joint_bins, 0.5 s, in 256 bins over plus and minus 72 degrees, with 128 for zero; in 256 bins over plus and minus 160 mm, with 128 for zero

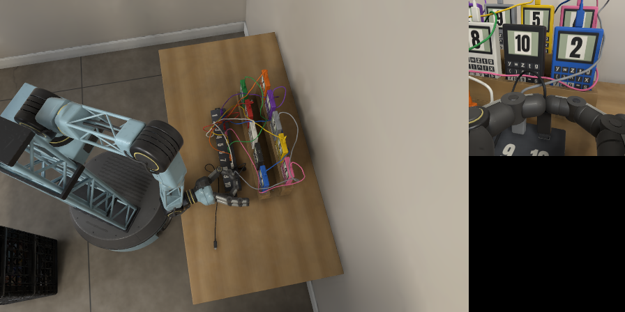R joints 89 66 -10 120 -48 -102 91, 184 -664 86, 70 -71 3, -71 -70 1, 0, tips 0 -13 158, 30 103 172, 0 7 161, -30 103 172. Torso joints 515. Base. Camera -185 -818 1420, 32 14 -94, 39 -92 0

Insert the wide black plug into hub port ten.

128 129 128 127 128 128 128 0 128 128 128 128 129 127 128 128 128 128 128 128 128 128 128 128
